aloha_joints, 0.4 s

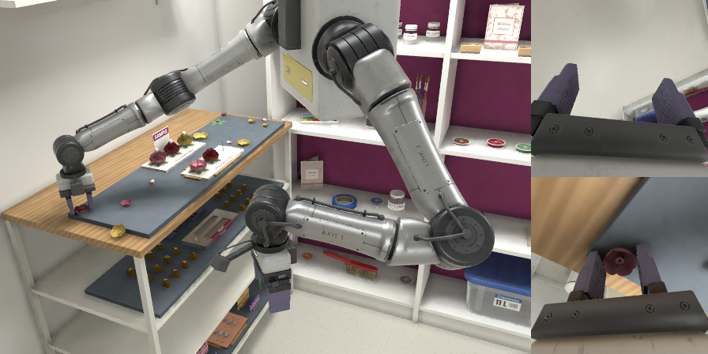R joints 57 14 -61 31 56 -73 -86, 664 -254 34, 0 0 -100, -99 -16 0, 41. L joints -22 44 1 133 42 -101 28, 266 363 112, 0 0 -100, 0 -100 0, 94. Torso joints 548. Base. Camera 462 1119 742, -22 -87 -45, -96 27 -4
[-0.377, 0.772, 0.024, 2.315, 0.734, -1.764, 0.487, 1.00, 1.002, 0.248, -1.058, 0.541, 0.986, -1.272, -1.494, 0.44, 0.548, 0.000, 0.000, 0.000]

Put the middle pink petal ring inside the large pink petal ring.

[-0.378, 0.772, 0.024, 2.314, 0.733, -1.763, 0.487, 1.00, 0.988, 0.384, -1.055, 0.853, 0.990, -1.410, -1.367, 0.43, 0.548, 0.000, 0.000, 0.000]
